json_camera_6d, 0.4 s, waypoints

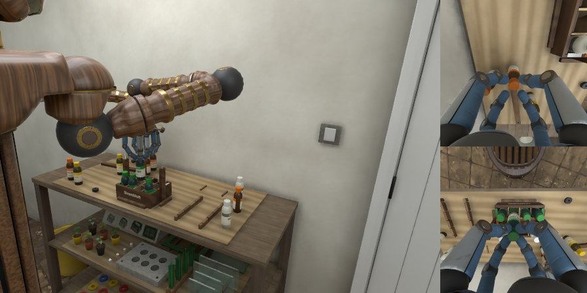R -343 39 1230, -5 96 29, -30 -29 91, 19, tips 0 -19 178, 19 0 177, 0 20 178, -20 0 177. L -395 34 1543, -5 95 30, 31 30 -90, 37, tips 0 28 178, 27 0 179, 0 -28 178, -27 0 179. Base. Camera 1497, 5 -95 -30
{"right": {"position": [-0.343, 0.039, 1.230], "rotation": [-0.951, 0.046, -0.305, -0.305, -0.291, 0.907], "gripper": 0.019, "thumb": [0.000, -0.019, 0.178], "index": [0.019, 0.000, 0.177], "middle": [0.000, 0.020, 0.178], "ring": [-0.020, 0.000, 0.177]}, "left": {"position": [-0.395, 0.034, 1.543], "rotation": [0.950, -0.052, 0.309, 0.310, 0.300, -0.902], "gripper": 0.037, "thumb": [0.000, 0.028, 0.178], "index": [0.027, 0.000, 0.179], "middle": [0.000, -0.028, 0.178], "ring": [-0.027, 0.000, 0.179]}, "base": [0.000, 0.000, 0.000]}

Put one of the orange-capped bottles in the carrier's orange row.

{"right": {"position": [-0.346, 0.086, 1.244], "rotation": [-0.951, 0.047, -0.305, -0.305, -0.295, 0.906], "gripper": 0.005, "thumb": [0.000, -0.007, 0.171], "index": [0.002, 0.001, 0.168], "middle": [-0.002, 0.002, 0.168], "ring": [-0.003, 0.000, 0.168]}, "left": {"position": [-0.395, 0.049, 1.547], "rotation": [0.950, -0.054, 0.308, 0.310, 0.301, -0.902], "gripper": 0.037, "thumb": [0.000, 0.028, 0.178], "index": [0.027, 0.000, 0.179], "middle": [0.000, -0.028, 0.178], "ring": [-0.028, 0.000, 0.179]}, "base": [0.000, 0.000, 0.000]}
